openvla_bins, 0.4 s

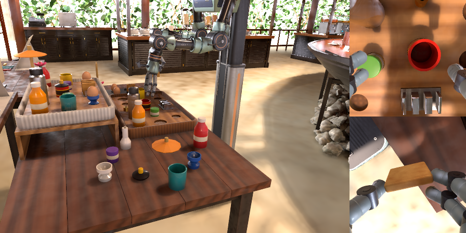R -130 -326 1780, -3 93 37, -99 -8 11, 48, tips 0 -33 145, 12 35 147, -12 29 146. L -132 -130 1281, -23 92 30, -29 -36 88, 96, tips 0 57 146, 12 -55 147, -12 -56 147. Base. Camera 1259, 3 -93 -37

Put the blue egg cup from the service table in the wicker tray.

128 128 127 127 128 128 68 128 128 128 128 128 128 128 128 128 128 129 127 128 128 128 194 128 128 128 128 128 128 128 128 128 142 180 143
